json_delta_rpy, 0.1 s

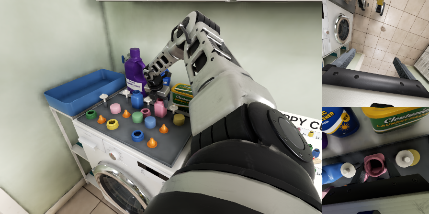R 382 -671 79, -2 -32 -95, -100 7 -1, 53. L 379 140 451, 0 0 -100, 0 100 0, 110. Base. Head -63 34. Camera 80 -79 514, 37 -74 -57, -89 -45 0

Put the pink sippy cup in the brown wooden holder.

{"right": {"position": {"x": -1.9, "y": 0.0, "z": 17.4}, "rotation": {"roll": -0.1, "pitch": 0.2, "yaw": 0.7}, "grip": 0.36}}
